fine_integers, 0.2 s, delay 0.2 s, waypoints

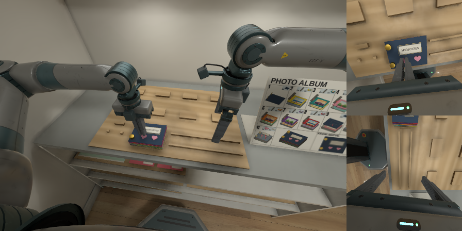R 448 -101 167, 1 0 -100, 99 -14 1, 128. L 433 192 75, 0 -4 -100, -2 -100 4, 5. Base. Head 9 47. Camera 134 13 526, 67 10 -73, 15 -99 0
44754,-10085,16692,23653,20577,40,12800,43253,19194,7463,30970,-319,-28,494,0,0,0,1501,8190

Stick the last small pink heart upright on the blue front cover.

44679,-10115,16678,23624,20679,25,12800,43177,20320,11975,30985,-322,-18,4494,2,-35,-7,1497,8190
